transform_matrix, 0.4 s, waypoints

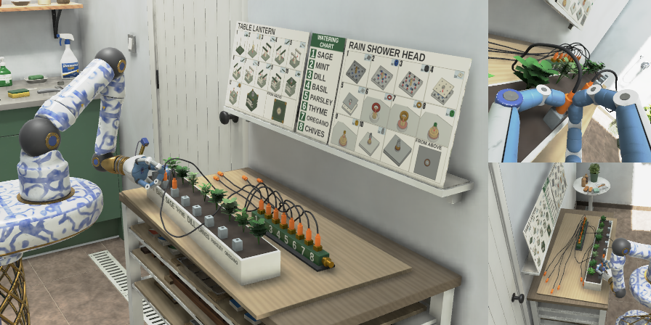R 408 -57 976, 46 -89 -3, -89 -46 3, 8, tips 0 -14 133, 11 6 132, 0 9 131. Base. Camera -369 -1752 1623, 51 80 -31, 85 -53 0
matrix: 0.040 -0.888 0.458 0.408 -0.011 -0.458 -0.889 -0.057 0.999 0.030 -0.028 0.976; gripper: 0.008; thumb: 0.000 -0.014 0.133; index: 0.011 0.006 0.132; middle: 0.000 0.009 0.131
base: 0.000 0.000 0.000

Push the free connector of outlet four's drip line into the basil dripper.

matrix: 0.048 -0.888 0.458 0.409 -0.009 -0.458 -0.889 -0.058 0.999 0.039 -0.030 0.979; gripper: 0.003; thumb: 0.000 0.003 0.121; index: -0.011 -0.006 0.113; middle: 0.011 -0.006 0.114
